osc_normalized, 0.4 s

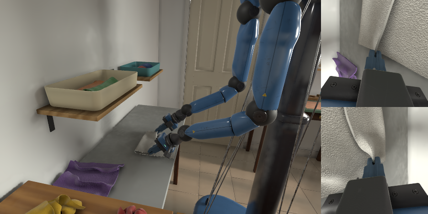R 512 -116 35, 76 14 -64, 64 0 77, 4. L 493 105 33, 76 -14 -64, -65 0 -76, 2. Base. Camera 280 887 577, 20 -92 -35, -97 -22 2

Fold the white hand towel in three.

[-0.006, 0.001, -0.003, 0.000, 0.000, 0.000, 0.60, -0.003, 0.004, -0.004, 0.000, 0.000, 0.000, 0.63, 0.000, 0.000, 0.000]
